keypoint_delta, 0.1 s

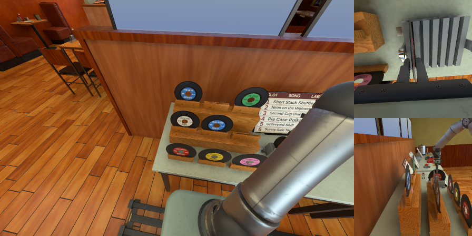R 598 563 310, 0 100 0, 99 0 -16, 12. Base. Camera 727, 0 74 67, 100 0 0

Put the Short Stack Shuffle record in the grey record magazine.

R500500500505499500496499501
